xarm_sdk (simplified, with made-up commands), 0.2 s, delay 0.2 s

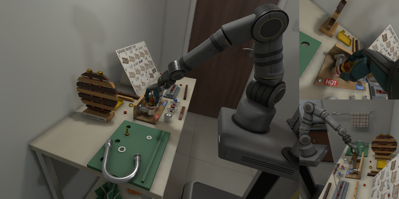R 503 33 94, -1 0 -100, 92 -39 -1, 34, tips 13 16 104, 20 63 105, 5 63 105. Base. Camera 303 693 493, 27 -83 -49, -94 -34 6
arm.set_servo_cartesian([502.6, 33.4, 94.0, -179.3, 0.0, 67.1])
arm.set_gripper_position(360)
arm.move_thumb(13.2, 16.0, 104.4)
arm.move_index(19.7, 62.7, 105.4)
arm.move_middle(4.9, 62.8, 105.2)
base.move(0.0, 0.0, 0.0)

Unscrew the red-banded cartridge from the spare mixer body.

arm.set_servo_cartesian([504.6, 33.1, 96.1, -179.9, 0.1, 15.4])
arm.set_gripper_position(365)
arm.move_thumb(13.1, 16.2, 104.4)
arm.move_index(19.6, 62.7, 105.4)
arm.move_middle(4.9, 63.3, 105.1)
base.move(0.1, -0.1, 0.0)
